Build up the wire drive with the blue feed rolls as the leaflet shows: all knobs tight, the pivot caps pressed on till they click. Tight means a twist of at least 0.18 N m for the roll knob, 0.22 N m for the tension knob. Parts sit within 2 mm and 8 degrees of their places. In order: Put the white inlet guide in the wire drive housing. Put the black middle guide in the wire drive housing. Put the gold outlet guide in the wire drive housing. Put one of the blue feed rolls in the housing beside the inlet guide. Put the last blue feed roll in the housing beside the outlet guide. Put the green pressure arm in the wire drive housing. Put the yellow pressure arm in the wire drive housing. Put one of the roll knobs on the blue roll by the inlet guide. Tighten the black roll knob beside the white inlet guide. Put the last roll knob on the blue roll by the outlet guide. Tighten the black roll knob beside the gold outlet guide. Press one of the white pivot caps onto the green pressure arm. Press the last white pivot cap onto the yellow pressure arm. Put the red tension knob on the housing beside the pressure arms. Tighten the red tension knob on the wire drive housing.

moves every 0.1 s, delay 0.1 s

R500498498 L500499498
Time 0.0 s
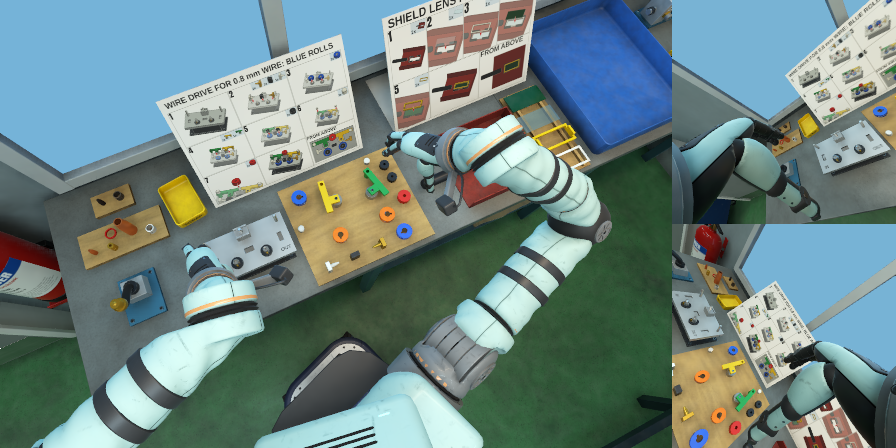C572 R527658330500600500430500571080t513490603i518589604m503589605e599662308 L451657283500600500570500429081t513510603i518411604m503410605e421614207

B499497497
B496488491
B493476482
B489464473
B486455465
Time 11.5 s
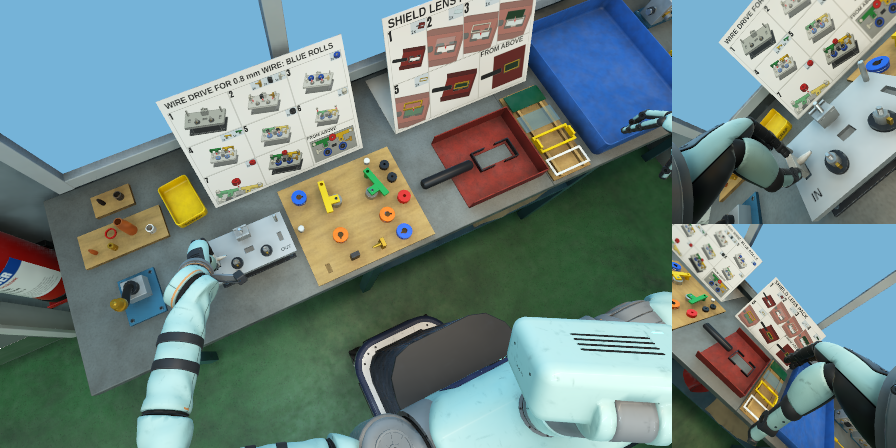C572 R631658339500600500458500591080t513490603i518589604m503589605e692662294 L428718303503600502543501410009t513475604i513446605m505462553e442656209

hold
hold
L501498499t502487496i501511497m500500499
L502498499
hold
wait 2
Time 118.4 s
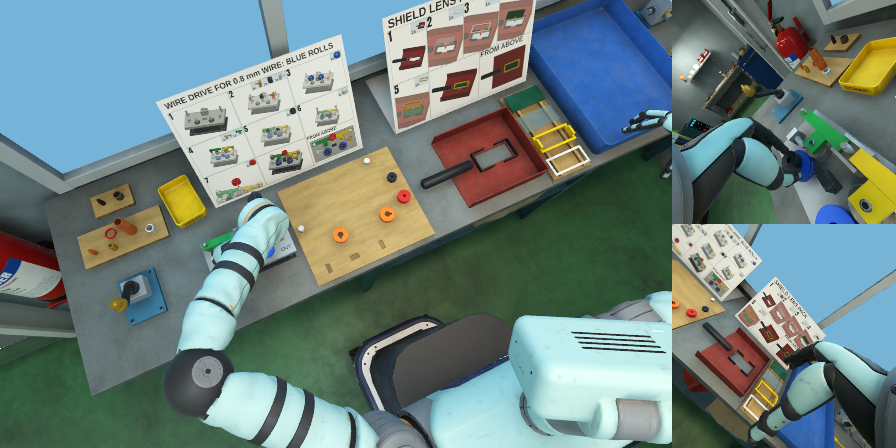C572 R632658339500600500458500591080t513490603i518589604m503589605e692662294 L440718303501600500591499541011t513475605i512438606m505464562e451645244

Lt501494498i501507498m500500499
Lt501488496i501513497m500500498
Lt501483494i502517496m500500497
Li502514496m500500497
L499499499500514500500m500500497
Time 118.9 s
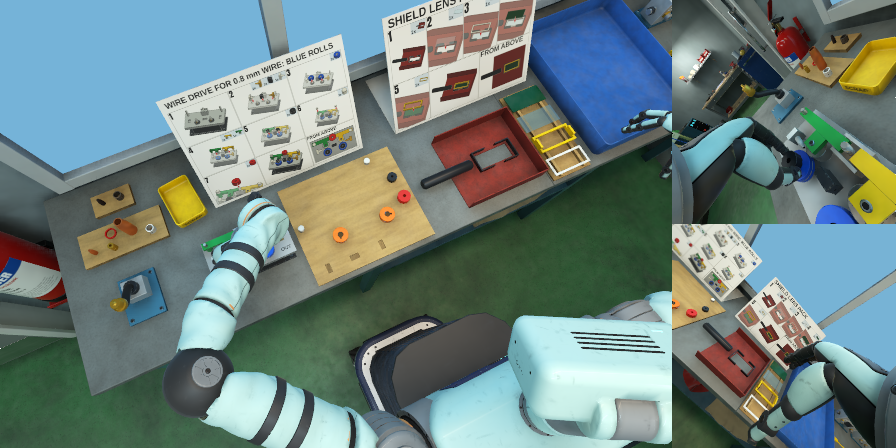C572 R632658339500600500458500591080t513490603i518589604m503589605e692662294 L440718303500600500591500541008t513474604i513442605m505464560e451645245

L499499499500536500500m500500497
L499499498501550500500
L499499498501554500500t503484494m500500497
L499499499501554500500
L499499500501554499500
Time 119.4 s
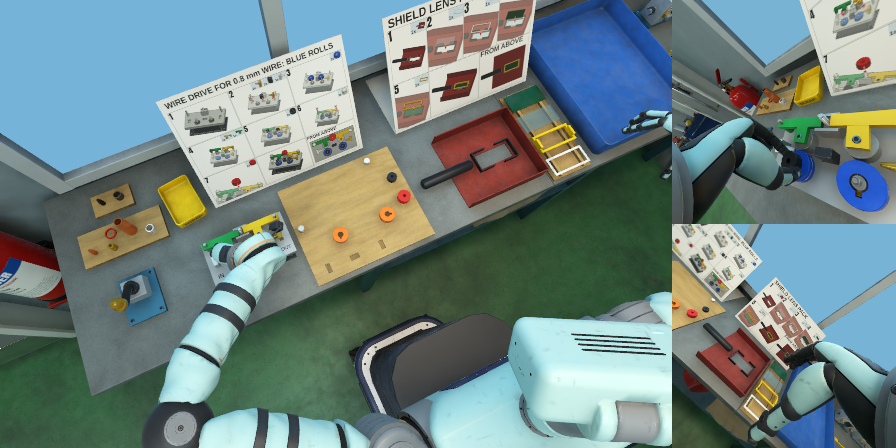C572 R632657339500600500458500591080t513490603i518589604m503589605e692662294 L440718303500600500594500467008t513474604i513443605m505464555e445649228

L499499500501555499500t502484495i502513497m500499498
L500499500501555500500
L500499500501552500500
L500499500501548499500
L500499501501547499500
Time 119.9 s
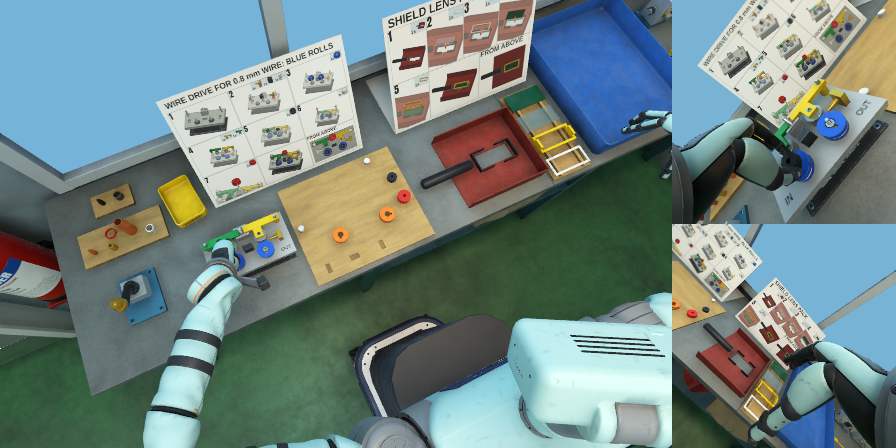C572 R631657339500600500458500591080t513490603i518589604m503589605e692662294 L440718302500600499523499403009t513474604i513443605m505463553e443653210

L500499501501549499500
L501499501501550499500
L501499501501552499500
L502499501501554499500
L503499502500554499500e498530544
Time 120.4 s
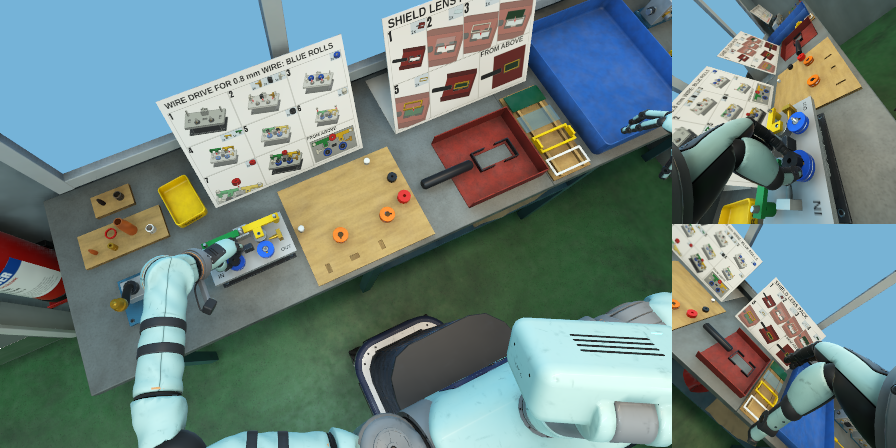C572 R631657339500600500458500591080t513490603i518589604m503589605e692662294 L439718302499600500434500424009t514474605i513443605m505463553e441659216

L503499501499547499500t500488497i501509498e500540541
L503499500500529499500t499496499i500502500e501531527
L502499500500511500500t499500500i500499500
L503499499499502500500t499501500i500498500
L502499499499493500500t499501500i500497500
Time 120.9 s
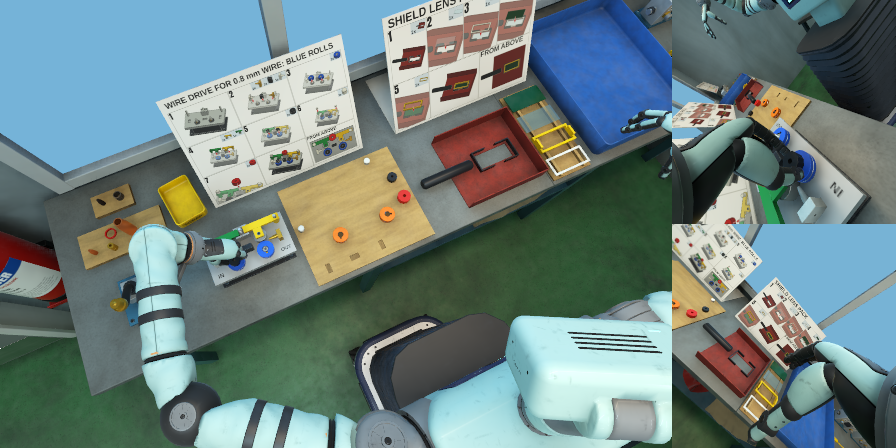C572 R631658339500600500458500591080t513490603i518589604m503589605e692662294 L440718303500600501404500472011t515477605i513443605m505463553e441672231

L501500500499475500500t499501499i500497500
L501499499500458500500t500500499i500499500
L501498498500449500500i500501500
L501498498500446500500i500502500
L501498498501445500500
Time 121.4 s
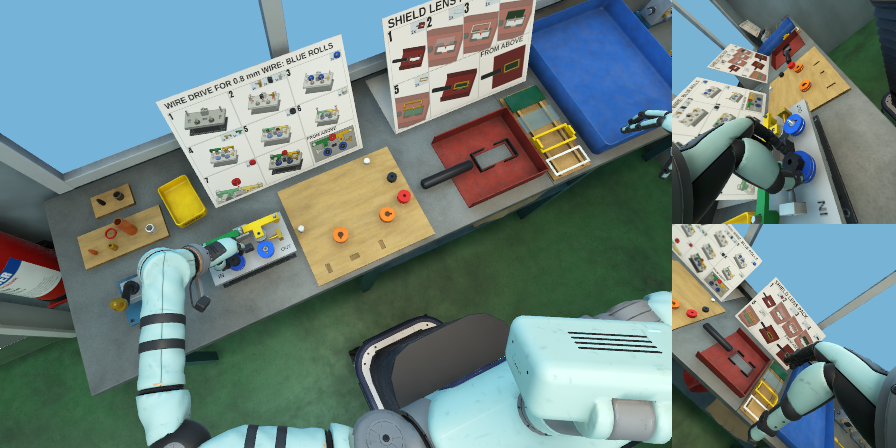C572 R631657339501600500458500591080t513490603i518589604m503589605e692662294 L440719303499600499441499419015t513479604i513441605m505463553e440668217

L501498499501446500500
L502499500501447499500t500503500m500501503
L502499500501448500500i500499500m500501504
L501498499501447500500
L500497499501446501500
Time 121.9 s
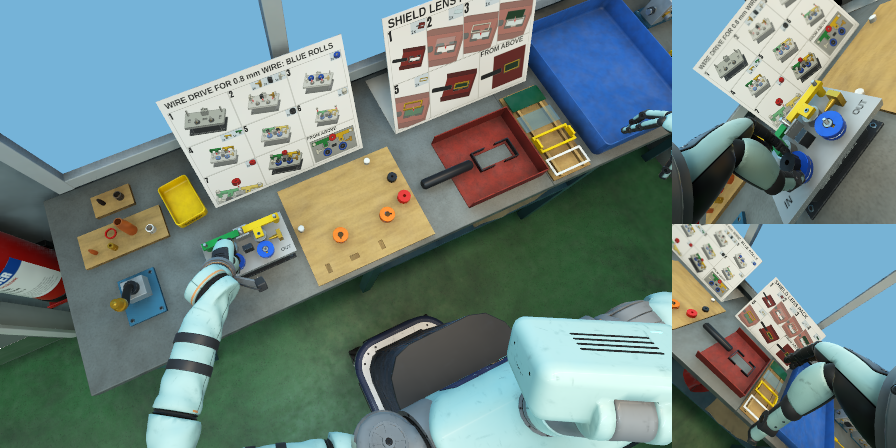C572 R632658339500600500458500591080t513490603i518589604m503589605e692662294 L440719303501600499536498407016t514481604i513441605m505464556e441661208

L500497500500445501500t499500500m500500503
L500498500500445501500
L500499500500445501500e502498547
L500498500499448502500m500500501
L500496500499461502500m500500502
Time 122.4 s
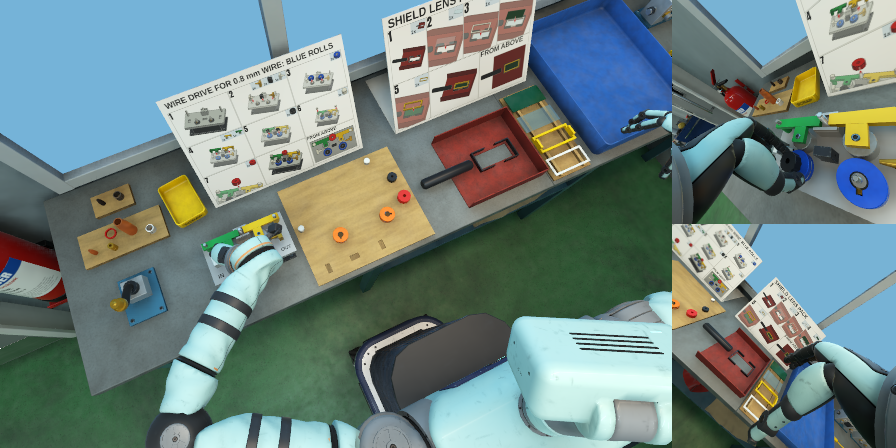C572 R631658339501600500458500591080t513490603i518589604m503589605e692662294 L440719303502600501598498483017t513481604i513440605m505464559e441662224

L500497499499474502500m500500502
L500498498499480501500
L501499499499482500500e507489520
L502500500499483500500m500500501e516468523
L501499500500483500500t500497500i500502500e524453526
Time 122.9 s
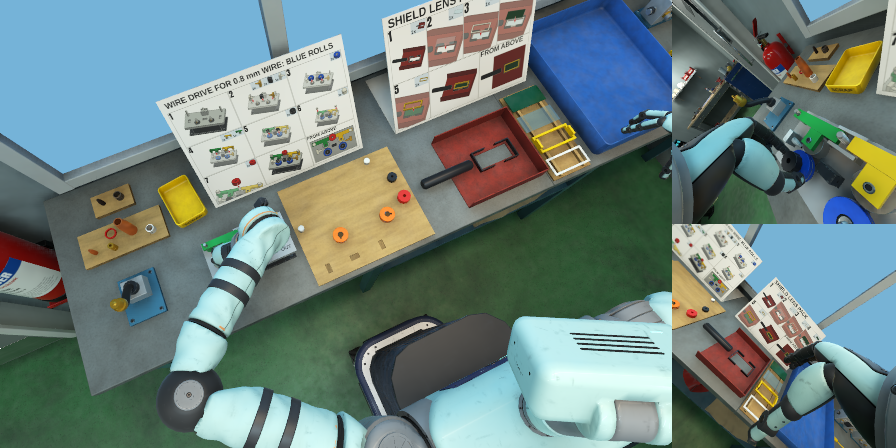C572 R631657339500600500458500591080t513490603i518589604m503589605e692662294 L440719303501600500596499529017t513481604i513440605m505464561e445658238

L498496499500489501500t500495500i500499500e519466517
L498496498500496501500
Lt500496500
Lt500496500
hold
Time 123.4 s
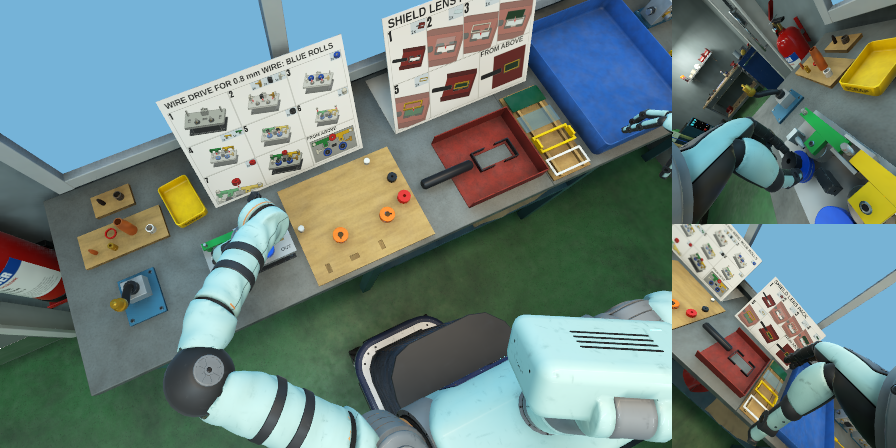C572 R632658339500600500458500591080t513490603i518589604m503589605e692662294 L440718303500600500591500541012t513476604i513439605m505464562e451644245

Lt500499500i500502500
Lt500494498i500507499m500500499
Lt501488496i501513497m500500497
Lt501485495i502514496
L500499498500504500500m500500497
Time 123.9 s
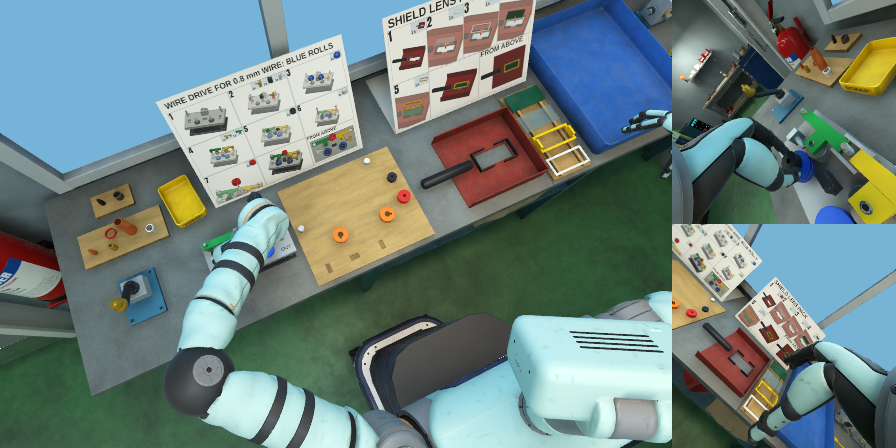C572 R632658339500600500458500591080t513490603i518589604m503589605e692662294 L440718303500600500591500541009t513475604i513443605m505464560e451644245

L500499498500523500500t501485495i501513496m500500497
L499499499500543499500
L499498499501552499500m500500497
L499499498501554500500
L499499499501555500500
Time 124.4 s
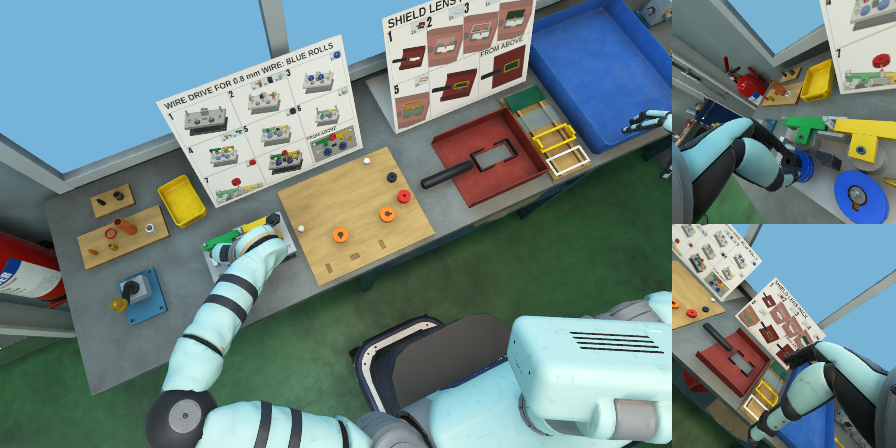C572 R632658339500600500458500591080t513490603i518589604m503589605e692662294 L440718303501600500598499479008t513474604i512443604m505464556e446648232

L499499499501555500500m500500498e495508456
L500499499501554500500
L500499500501552499500
L500499500501549499500
L499499500501547499500m500499499
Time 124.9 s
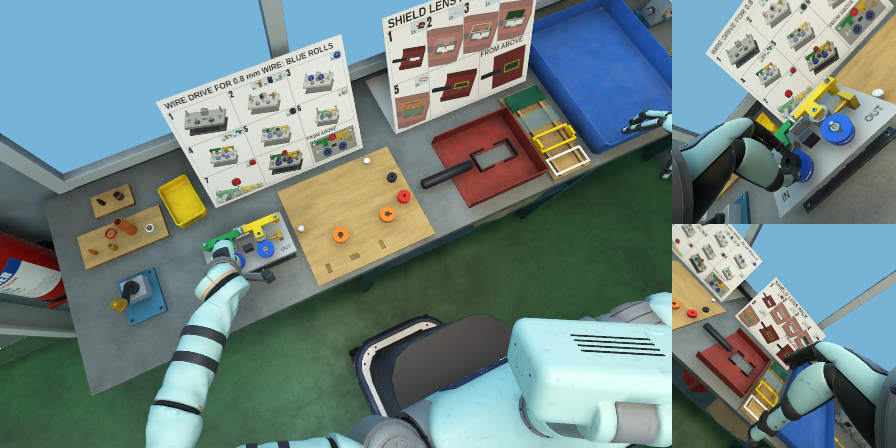C572 R631657339500600500458500591080t513490603i518589604m503589605e692662294 L440719302500600498535498406008t513474604i512443604m505464554e443653211

L499499500501547499500
L500499501501549499500
L500498501501552499500
L501498501502554499500
L501498501501554499500
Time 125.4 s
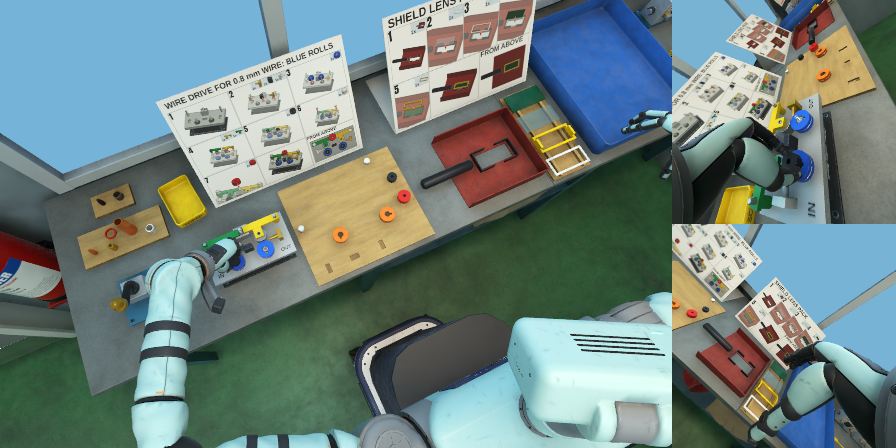C572 R631658339500600500458500591080t513490603i518589604m503589605e692662294 L440718302499600499446499416009t514474604i512443604m505463553e442657214

L503498502500553499500e499535541
L503498502500542499500t499492498i501507499e500542536
L501499500500523499500t499498500i500499500
L502499499500509500500t499500500i500498500e501512510
Lt499501500i500498500
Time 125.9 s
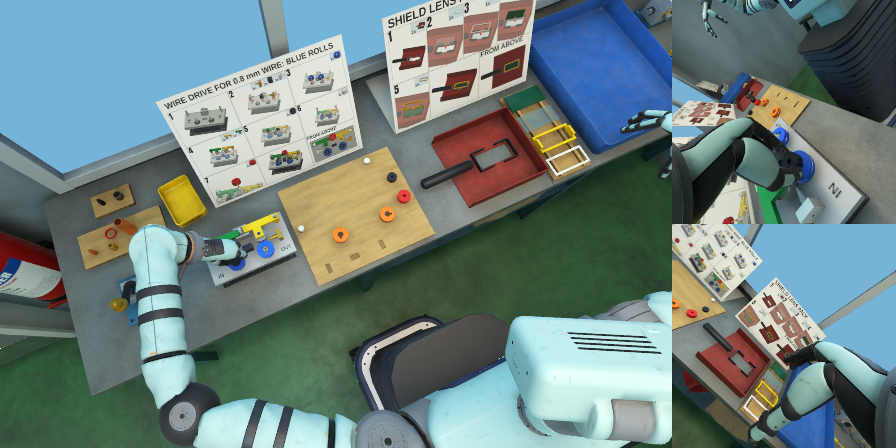C572 R631658339501600500458500591080t513490603i518589604m503589605e692662294 L440718303500600500404500472011t515476605i512443605m505463553e441672231

Li500498500
Li500499500
Li500501500
Lt499499499i500502500
L501498500500497500500i500501500
L501499500500478500500
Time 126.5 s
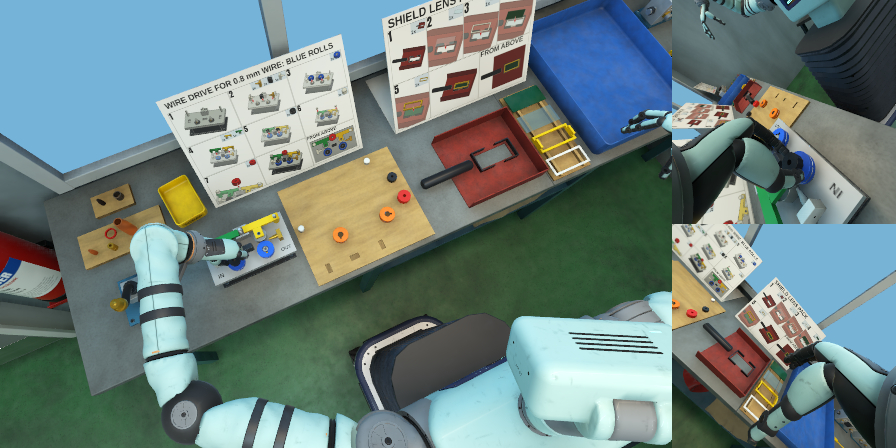C572 R631658339500600500458500591080t513490603i518589604m503589605e692662294 L440718303500600500404500472013t514478604i512442604m505463553e441673231

L500499499500456500500
L499499498500446500500
L500498498501444500500
L500498498501444500500
L500499499501446500500t500501500i500499501m500501507
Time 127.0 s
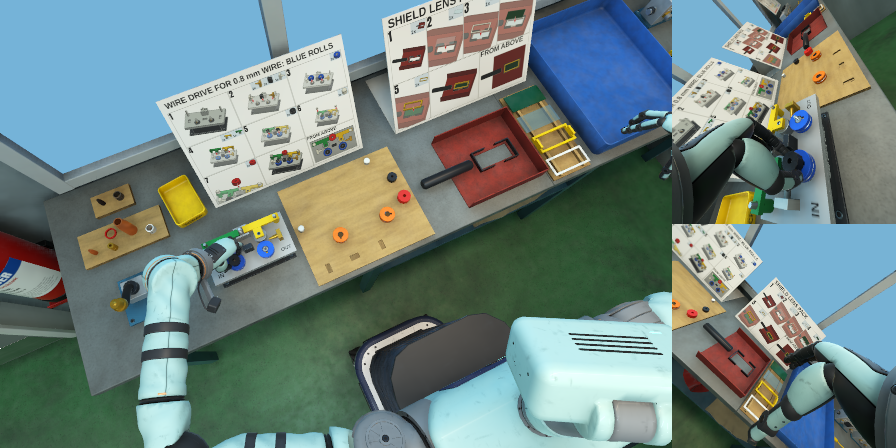C572 R631657339500600500458500591080t513490603i518589604m503589605e692662294 L439719303500600499458499409013t513478604i512442604m505463553e440667214

L501498500502464500500t500499500i501501500m500501509
L501498500502486500500t501486496i502514496m500500506
Lt503473490i504526490m500499500
Lt505468486i505529487m500500497
hold
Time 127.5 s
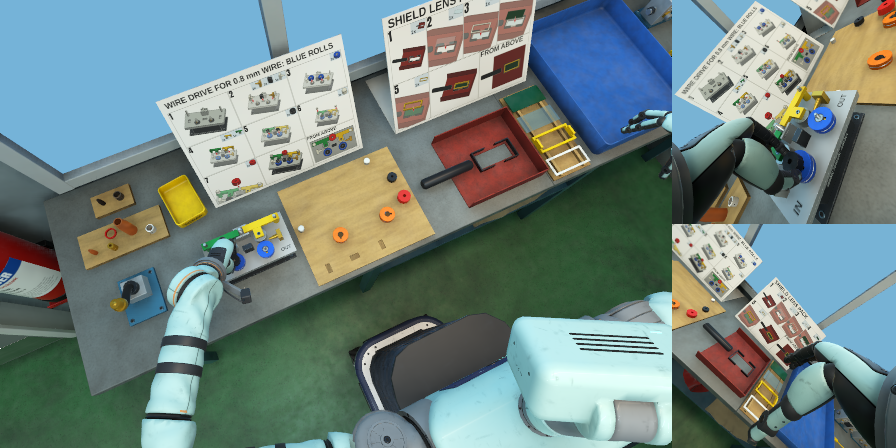C572 R631658339500600500458500591080t513490603i518589604m503589605e692662294 L439719303500600500500500400009t512476603i513445604m506463559e441662207

L502498499500501500500t504469486i505528487m500500497
L502499499499518500500t504469486
L502499500499541500500m500500497
L502499501500553500500t504473488i504526488e496517525
L502499501501555499500t506470486i505529486m500500498
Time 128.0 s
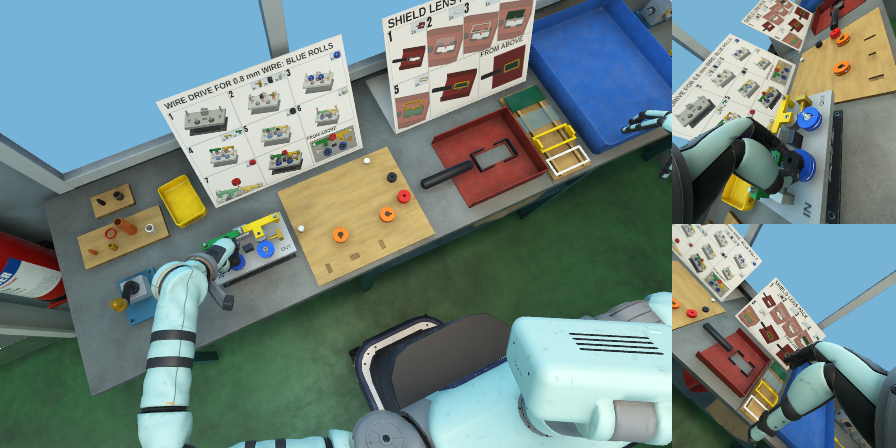C572 R631658339500600500458500591080t513490603i518589604m503589605e692662294 L439719303500600499461499408008t511475603i513445604m506464555e441665210

L502499501501556499500m500499498
L503498500500555500500
L503498500500537501500t503470486m500499499
L502499499500515501500
L502498497
